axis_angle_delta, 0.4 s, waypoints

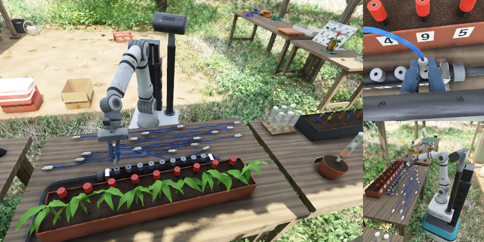R 636 -30 110, 70 16 -70, 24 -97 2, 12. Base. Camera 1111 207 726, -77 3 -64, -2 100 6

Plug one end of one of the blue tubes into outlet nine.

position: 0.2 0.1 -0.2; rotation: 0.15 -0.46 0.87 0.1; gripper: 0.0
base: 0.0 0.0 0.0
